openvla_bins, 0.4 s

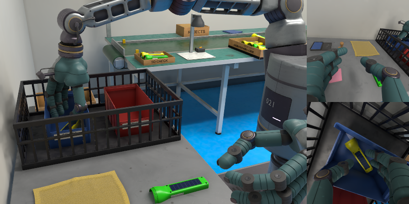R -322 48 1075, -14 91 39, -72 -36 59, 56, tips 0 -28 232, 37 36 235, 0 56 235, -37 86 235. L 178 150 629, -95 29 10, -9 -56 82, 65, tips 0 23 232, 37 -47 234, 0 -70 234, -37 -86 235. Camera 1318, 1 -91 -41

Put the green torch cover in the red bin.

129 61 99 128 128 128 71 128 128 128 128 128 128 128 128 128 128 128 128 124 124 153 149 117 76 81 128 128 128 128 128 128 128 128 128 128 128 128
